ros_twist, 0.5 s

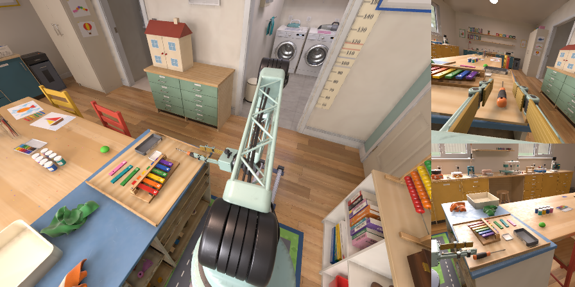R 439 -496 849, 99 -3 -16, -3 -100 0, 60. Camera 17 137 1648, 32 -65 -69, -90 -44 0

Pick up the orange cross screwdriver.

twist: {linear: {x: 0.027, y: -0.005, z: -0.037}, angular: {x: 0.00, y: -0.08, z: 0.00}}
gripper: {position: 0.048}
